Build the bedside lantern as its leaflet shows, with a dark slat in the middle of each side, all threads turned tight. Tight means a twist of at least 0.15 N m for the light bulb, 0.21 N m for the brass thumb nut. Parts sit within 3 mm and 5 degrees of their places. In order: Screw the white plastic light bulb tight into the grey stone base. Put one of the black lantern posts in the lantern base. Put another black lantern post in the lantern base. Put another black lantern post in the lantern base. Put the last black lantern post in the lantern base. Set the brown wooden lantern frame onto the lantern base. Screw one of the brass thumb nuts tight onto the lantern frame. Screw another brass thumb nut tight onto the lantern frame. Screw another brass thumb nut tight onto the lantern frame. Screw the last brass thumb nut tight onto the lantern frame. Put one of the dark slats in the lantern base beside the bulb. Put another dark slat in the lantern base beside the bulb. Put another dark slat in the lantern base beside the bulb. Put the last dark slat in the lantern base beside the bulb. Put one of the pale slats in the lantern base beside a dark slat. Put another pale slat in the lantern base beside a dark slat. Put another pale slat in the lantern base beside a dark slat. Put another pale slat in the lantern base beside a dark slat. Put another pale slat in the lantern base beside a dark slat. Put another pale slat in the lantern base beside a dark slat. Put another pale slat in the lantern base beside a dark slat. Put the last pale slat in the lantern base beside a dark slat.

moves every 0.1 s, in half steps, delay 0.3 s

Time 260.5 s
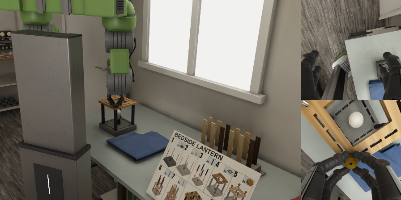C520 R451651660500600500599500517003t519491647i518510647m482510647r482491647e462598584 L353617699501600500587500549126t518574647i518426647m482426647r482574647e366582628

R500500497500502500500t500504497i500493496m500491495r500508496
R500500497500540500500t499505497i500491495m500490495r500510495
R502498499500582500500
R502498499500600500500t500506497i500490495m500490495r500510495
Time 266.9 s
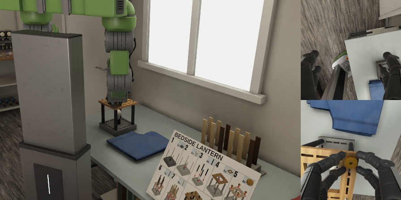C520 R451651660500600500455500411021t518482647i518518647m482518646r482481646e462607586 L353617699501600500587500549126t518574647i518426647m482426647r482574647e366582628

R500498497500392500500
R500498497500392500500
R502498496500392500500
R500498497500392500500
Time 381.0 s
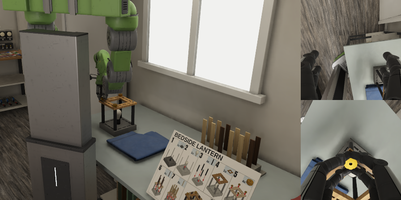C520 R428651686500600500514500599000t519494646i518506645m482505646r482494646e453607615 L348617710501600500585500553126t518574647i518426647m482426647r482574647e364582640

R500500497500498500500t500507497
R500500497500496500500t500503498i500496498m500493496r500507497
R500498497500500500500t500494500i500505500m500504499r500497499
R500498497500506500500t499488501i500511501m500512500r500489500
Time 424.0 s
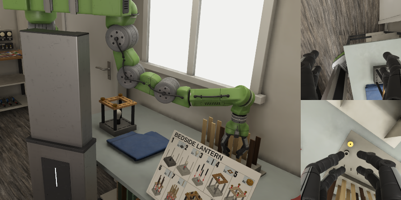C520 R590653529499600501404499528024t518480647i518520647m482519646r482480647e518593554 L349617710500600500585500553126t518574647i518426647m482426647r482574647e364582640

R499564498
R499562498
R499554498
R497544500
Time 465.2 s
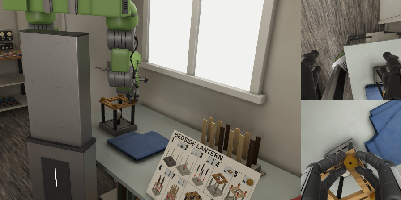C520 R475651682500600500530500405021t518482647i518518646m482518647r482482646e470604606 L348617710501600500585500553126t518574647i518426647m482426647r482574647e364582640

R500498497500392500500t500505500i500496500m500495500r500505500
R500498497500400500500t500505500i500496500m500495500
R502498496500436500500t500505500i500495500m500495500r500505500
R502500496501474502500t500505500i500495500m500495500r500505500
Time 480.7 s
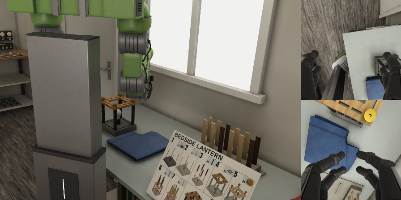C520 R494639661500600499542500591022t518481646i518519646m482519646r482481647e486604589 L362618691501600499585500553126t518574647i518426647m482426647r482574647e378582620

R611504457496512493500
R608504454496512493500
R606504446493514492500
R603504436493514492500
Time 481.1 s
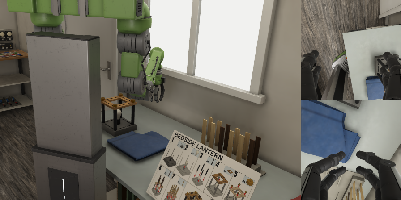C520 R513639653504600498549500587022t518481646i518519646m482519646r482481647e491604585 L363617690501600500585500553126t518574647i518426647m482426647r482574647e378582620

R600504430495514491500
R598504427496512493500
R597502425496512493500
R597502425493512492500
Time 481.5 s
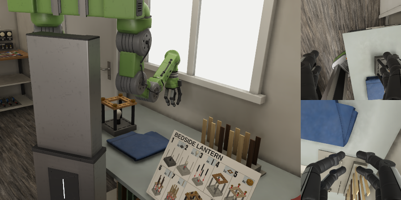C520 R537640642508599494558501582022t518481646i518519646m482519646r482481647e498604581 L362617691501600500585500553126t518574647i518426647m482426647r482574647e378582620

R596504428493512492500
R596504428495512494500
R596502428495512494500
R596502428493512492500
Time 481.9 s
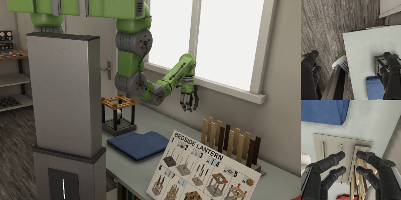C520 R558641625512599490565500576022t518481646i518519646m482519646r482481647e503605577 L362617690501600500585500553126t518574647i518426647m482426647r482574647e378582620

R598502430493512492500
R592502435495510494500
R580504442496508495500
R551514461499506496500
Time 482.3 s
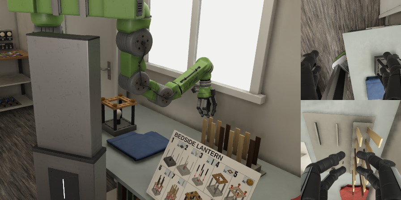C520 R582642608514598484573501569022t518481646i518519646m482519646r482481647e515605575 L362617691501600500585500553126t518574647i518426647m482426647r482574647e378582620

R526520481499504496500
R508514493
hold
hold
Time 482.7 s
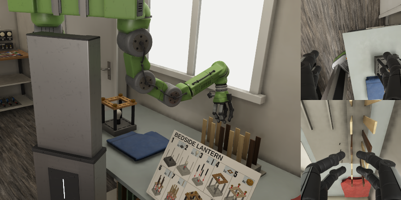C520 R596644598515597481576501565022t518481646i518519646m482519646r482481647e521604574 L363617690500600500585500553126t518574647i518426647m482426647r482574647e378582620

hold
hold
hold
R499500498
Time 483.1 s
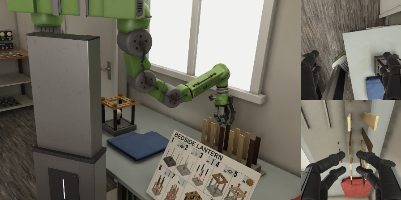C520 R597646597516597480577500564022t518481646i518519646m482519646r482481647e521605573 L362617690501600500585500553126t518574647i518426647m482426647r482574647e378582620

R497500500
R497500500
hold
hold
hold
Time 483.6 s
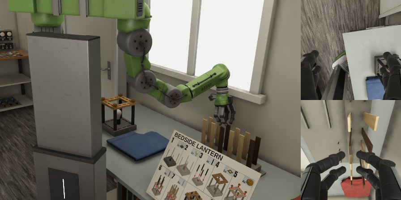C520 R597646597517597480577500564022t518481646i518519646m482519646r482481647e521605573 L363617690500600500585500553126t518574647i518426647m482426647r482574647e378582620

R499512496
R501526492502500499500
R501528492
R500524494503500497500
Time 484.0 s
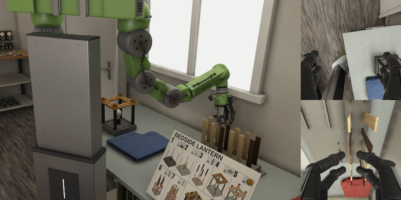C520 R597648597516597480577500564022t518481646i518519646m482519646r482481647e521606573 L363617690500600500585500553126t518574647i518426647m482426647r482574647e378582620

R499514496
hold
R499498498
hold
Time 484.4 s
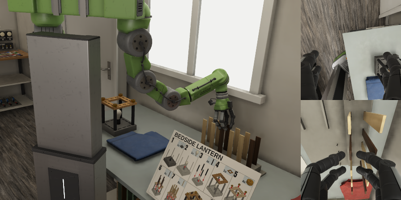C520 R597653596517597481577498564022t518481646i518519646m482519646r482481647e520608572 L363617690500600500585500553126t518574647i518426647m482426647r482574647e378582620

Rt500502501i500498501m500498501r500503500
Rt500504501i500496501m500496501r500504500
R500498500t500504500i500495500m500495500r500506500
Rt500506500i500494500m500494500r500506500
Rt500506500i500494500m500494500r500506500
Rt500505500i500494500m500494500r500506500
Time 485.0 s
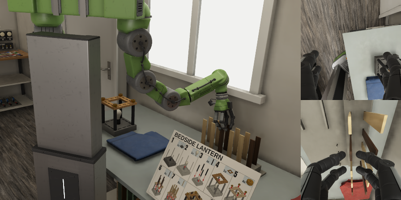C520 R598653596518597482577498564019t518483647i518518647m482518647r482483647e520608572 L363617690500600500585500553126t518574647i518426647m482426647r482574647e378582620

Rt500506500i500494500m500494500r500506500
Rt500506500i500494500m500494500r500506500
Rt500505498i500493497m500493497r500507497
Rt500513492i500478488m500481489r500519489
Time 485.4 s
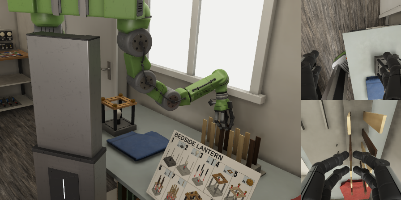C520 R598653596518597482577498564004t518490647i518510647m482510647r482491647e520608572 L363617690500600500585500553126t518574647i518426647m482426647r482574647e378582620

Rt500522486i500466477m500469479r500531479
Rt500525484i500463474m500466476r500533476
Rt500525484i500464475r500533476
Rt500525485
R499490498r500533477
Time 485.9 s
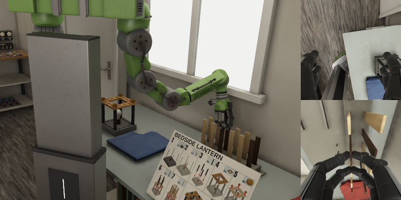C520 R598653596518597482577498564000t518493646i518508646m482505645r482496645e520608572 L363617690500600500585500553126t518574647i518426647m482426647r482574647e378582620

R499470498
R499446498
R500416497
R499392498
R499378498
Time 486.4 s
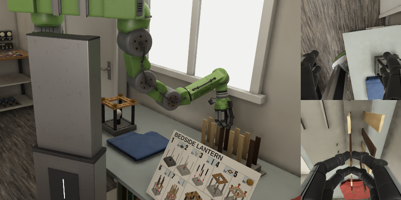C520 R598650596518597482577498564000t518493646i518508646m482505645r482496645e520608572 L363617690500600500585500553126t518574647i518426647m482426647r482574647e378582620

R499374498
R499370498
R494374505498498501500
R475402535498488501500
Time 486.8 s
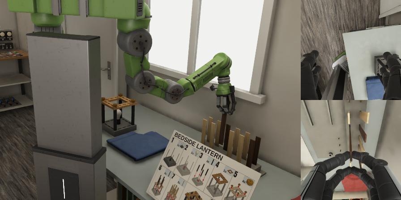C520 R598626596518597482577498564000t518493646i518508646m482505645r482496645e525594574 L363617690500600500585500553126t518574647i518426647m482426647r482574647e378582620

R454432569500480500500
R439466592500474500500
R430488602500470500500
R427498602500468500500
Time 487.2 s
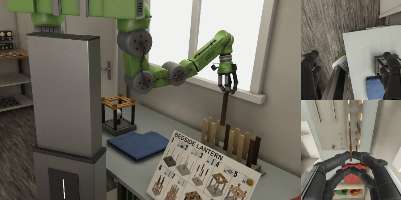C520 R596604600518597482574498567000t518493646i518508646m482505645r482496645e524578576 L363617690500600500585500553126t518574647i518426647m482426647r482574647e378582620

R424498599500468500500
R420500595501468502500
R414500590501466502500
R408498584501466502500
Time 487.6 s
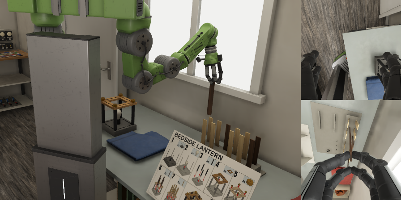C520 R580600624523596487555499583000t518494646i518508646m482505645r482496645e515574585 L362617691500600500585500553126t518574647i518426647m482426647r482574647e378582620

R403498580501468502500
R399498576500468503500
R397500570500468503500
R393500563501468502500
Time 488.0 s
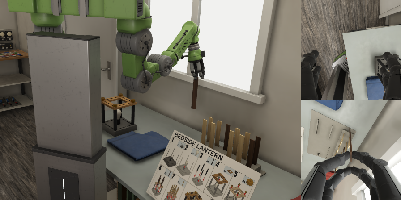C520 R563600642525596492536499593000t518494646i518508646m482505645r482496645e508574590 L363617690500600500585500553126t518574647i518426647m482426647r482574647e378582620

R389500555501468502500
R387498549500468500500
R385498544500468500500
R381498539501468502500
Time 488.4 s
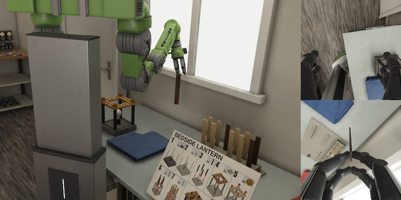C520 R541600658526597497512500599000t518494646i518508646m482505645r482496645e499573596 L362617691500600500585500553126t518574647i518426647m482426647r482574647e378582620

R381498536501468502500
R381498536500470503500
R382498541500470503500
R385498544501472502500
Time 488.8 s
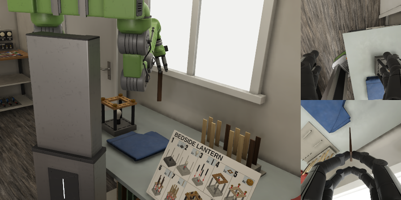C520 R515600669526597503488500599000t518494646i518508646m482505645r482496645e489574599 L362617690500600500585500553126t518574647i518426647m482426647r482574647e378582620

R386498545501474502500
R387498547501474502500
R387498549501474502500
R388498551501474502500
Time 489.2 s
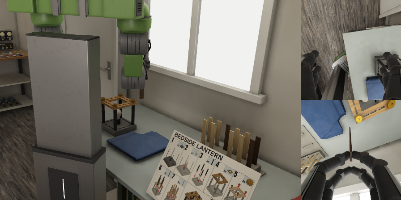C520 R486600680524597509464500593000t518494646i518508646m482505645r482496645e475573606 L362617691500600500585500553126t518574647i518426647m482426647r482574647e378582620

R390498550501474502500
R397500546501476502500
R412502541501480502500
R444516527503486503500
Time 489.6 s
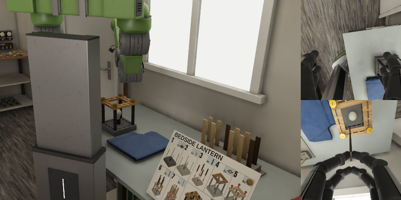C520 R463600691522597512448501586000t518494646i518508646m482505645r482496645e466571614 L362617691500600500585500553126t518574647i518426647m482426647r482574647e378582620

R477528510
R497522500
hold
hold
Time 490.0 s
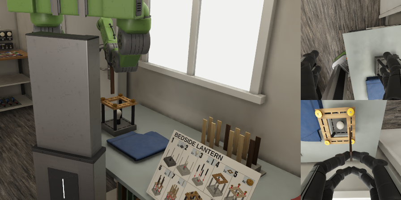C520 R444601700520597515436501577000t518494646i518508646m482505645r482496645e456568622 L362617691501600500585500553126t518574647i518426647m482426647r482574647e378582620

hold
hold
hold
R505498496
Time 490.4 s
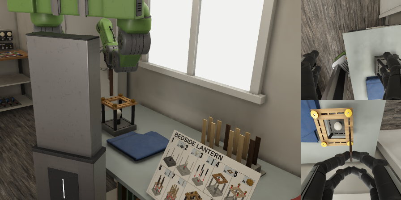C520 R443604700519597516436500577000t518494646i518508646m482505645r482496645e456570622 L362617690501600500585500553126t518574647i518426647m482426647r482574647e378582620

hold
hold
R503496495
hold
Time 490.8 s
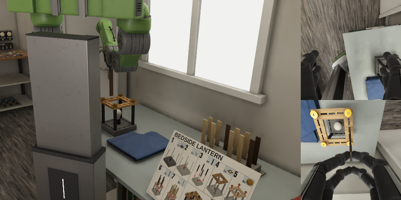C520 R443605701519597516436500577000t518494646i518508646m482505645r482496645e456570622 L362617691501600500585500553126t518574647i518426647m482426647r482574647e378582620

R502498496e503452492
hold
hold
R503500495
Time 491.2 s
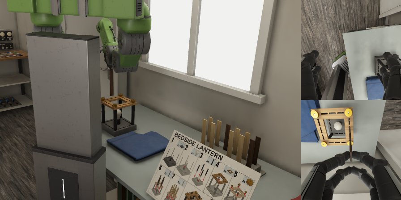C520 R444604700519597516436500577000t518494646i518508646m482505645r482496645e456570622 L362617691501600500585500553126t518574647i518426647m482426647r482574647e378582620

R505504493
R505508493503500500500
R505508493
R503508492
R502508493
R502508496
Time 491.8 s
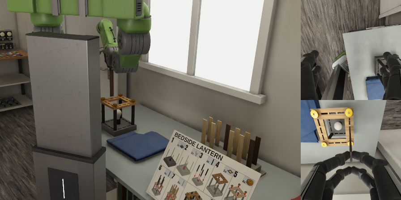C520 R444606700519597517436499577000t518494646i518508646m482505645r482496645e457572621 L362617691501600500585500553126t518574647i518426647m482426647r482574647e378582620

R502510496
R502510496
R502508496
R502506496
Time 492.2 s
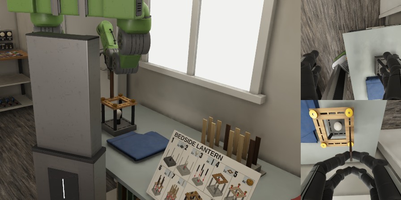C520 R444608699519597517436499577000t518494646i518508646m482505645r482496645e457574620 L362617691501600500585500553126t518574647i518426647m482426647r482574647e378582620

hold
hold
hold
R502522496
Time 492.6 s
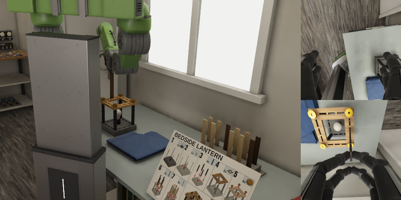C520 R444610699519597517436499577000t518494646i518508646m482505645r482496645e457576620 L362617691501600500585500553126t518574647i518426647m482426647r482574647e378582620

R502548496
R502570496
R502580496
R502584496
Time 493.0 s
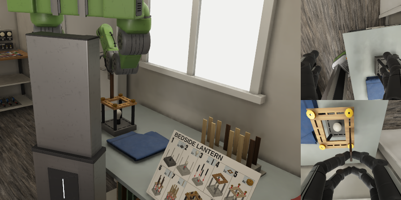C520 R444615699519597517436499577000t518494646i518508646m482505645r482496645e457579619 L362617691501600500585500553126t518574647i518426647m482426647r482574647e378582620

R502578496501500502500
R502564496
R502552496
R502544496
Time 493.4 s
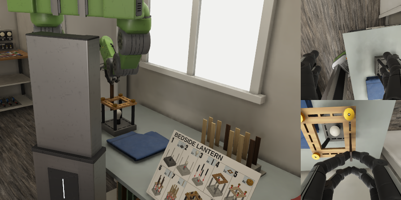C520 R444631699519597517436499577000t518494646i518508646m482505645r482496645e458585618 L362617691501600500585500553126t518574647i518426647m482426647r482574647e378582620

R502538496
R502528496
R500518497
R502514496
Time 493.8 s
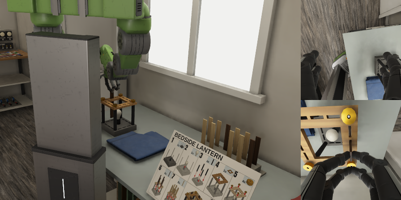C520 R444643699519597517436499577000t518494646i518508646m482505645r482496645e459589616 L362617691501600500585500553126t518574647i518426647m482426647r482574647e378582620

R502510496
R502506496
hold
hold
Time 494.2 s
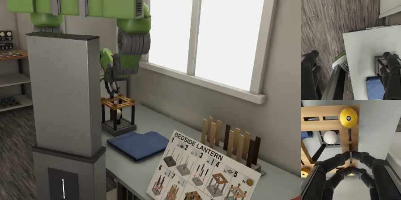C520 R444648699519597517436499577000t518494646i518508646m482505645r482496645e459591615 L362617691501600500585500553126t518574647i518426647m482426647r482574647e378582620

hold
Rt500516492i500474486m500477487r500523487
Rt500504498i500493497m500494497r500506497
Rt500499500i500501500m500501500r500499500
Rt500499500i500501500m500501500r500499500
Rt500499500i500502500m500501500r500499500
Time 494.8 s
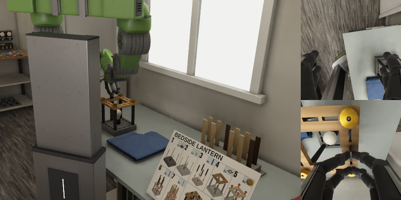C520 R444648699519597517436499577000t518493646i518508646m482505645r482496645e459591615 L362617691501600500585500553126t518574647i518426647m482426647r482574647e378582620

Rt500498499i500502499m500502499r500498499
Rt500495500i500504500m500505500r500494500
Rt500495500i500504500
Ri500503500m500505501r500494501
Rt500499500
hold
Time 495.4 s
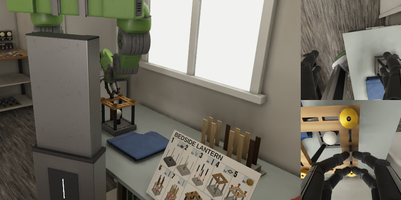C520 R444648699519597517436499577009t518488646i518512647m482510646r482490646e459591615 L362617691501600500585500553126t518574647i518426647m482426647r482574647e378582620

hold
R502486499t500496500i500504500m500505500r500495500
R502472499t500495500
R503458497i500504500
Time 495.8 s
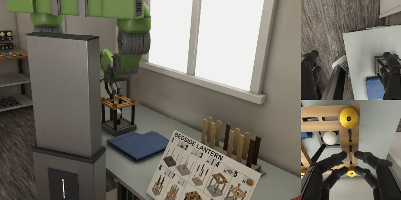C520 R444648699519597517436499577013t518486646i518515646m482514646r482486646e459591615 L362617691501600500585500553126t518574647i518426647m482426647r482574647e378582620

R509450492500502500500
R543458476500510500500
R581474459500518500500
R603490448500522500500
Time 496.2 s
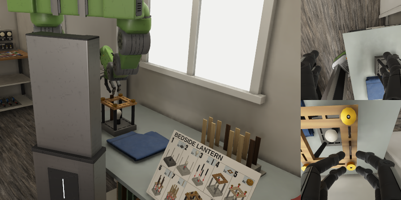C520 R445640699518597517436498577022t518481646i518519646m482518646r482482646e459590616 L362617691501600500585500553126t518574647i518426647m482426647r482574647e378582620

R613498445499524498500
R616504442499526498500
R614504442499526498500
R612504441497526500500
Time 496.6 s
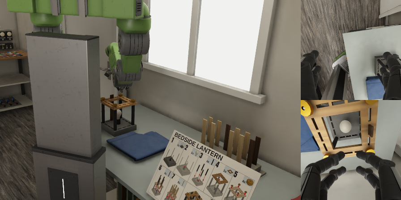C520 R461637691520597515447498585023t518481646i518519646m482519646r482481646e466596610 L362617691501600500585500553126t518574647i518426647m482426647r482574647e378582620

R612504441497528500500
R613504438497530497500
R612504433497530497500
R609504430499532498500
